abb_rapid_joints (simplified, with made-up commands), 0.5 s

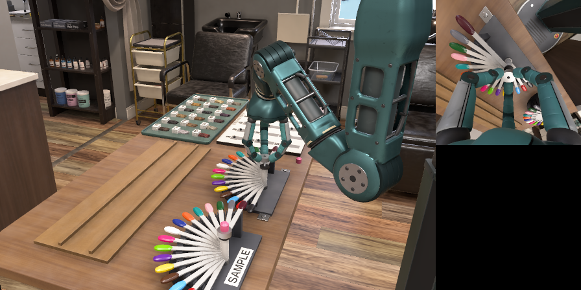R joints 38 -9 140 -26 -99 -149, 249 -195 998, 0 0 -100, -16 99 0, 20, tips 0 -18 152, 16 9 152, -16 9 152. Torso joints 790. Base. Camera 208 641 1401, 16 -90 -42, -98 -18 0
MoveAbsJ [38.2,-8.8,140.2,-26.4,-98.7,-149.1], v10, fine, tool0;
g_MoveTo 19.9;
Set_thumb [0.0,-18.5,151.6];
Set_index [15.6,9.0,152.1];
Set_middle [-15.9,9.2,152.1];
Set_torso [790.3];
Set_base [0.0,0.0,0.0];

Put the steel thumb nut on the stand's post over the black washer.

MoveAbsJ [38.1,-10.1,138.6,-26.3,-96.2,-147.8], v30, fine, tool0;
g_MoveTo 5.2;
Set_thumb [0.0,-10.7,148.4];
Set_index [5.0,3.0,146.8];
Set_middle [-5.2,3.2,146.7];
Set_base [-0.2,0.0,0.0];
